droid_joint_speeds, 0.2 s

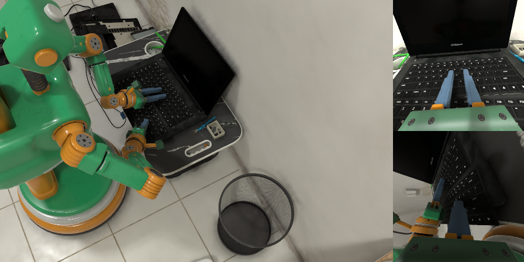R joints 55 42 -122 111 -40 -36 10, 327 -9 294, 52 65 -56, -33 -45 -83, 0. L joints 56 17 -125 90 -14 -82 -51, 436 87 286, 89 5 -46, 6 -100 1, 24. Torso joints 300. Camera 78 -690 1649, 26 37 -89, 87 -48 6

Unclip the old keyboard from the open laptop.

[0.00, 0.00, 0.00, 0.00, 0.00, 0.00, 0.00, 1.00, 0.01, 0.02, 0.00, 0.00, 0.01, 0.03, 0.00, 0.74, 0.000]
